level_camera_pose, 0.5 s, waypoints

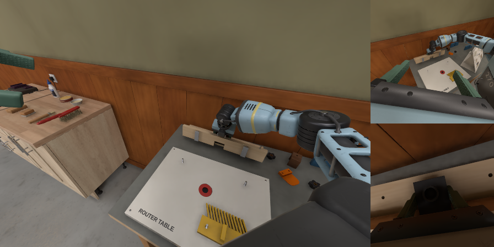R 210 512 599, 13 93 35, 90 4 -44, 70. L -261 65 216, 74 40 53, 49 21 -84, 110. Base. Camera 591, 0 58 82, 100 0 0
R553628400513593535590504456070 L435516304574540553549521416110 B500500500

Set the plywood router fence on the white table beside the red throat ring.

R543608376497592539590519461058
